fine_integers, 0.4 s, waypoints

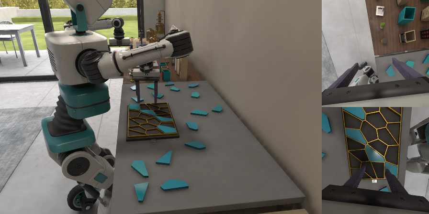R 329 -99 64, 0 1 -100, -82 58 0, 76. L 389 360 141, 0 0 -100, 90 -44 0, 128. Base. Camera -180 -1049 568, 47 76 -45, 85 -53 0
32944,-9878,6353,-14464,27853,72,7593,38948,36015,14126,-26661,-16605,1,12800,0,0,0

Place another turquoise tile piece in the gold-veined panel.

45623,-20627,6315,-8806,30156,-39,9239,38948,36020,14130,-26656,-16601,-2,12800,-18,0,1
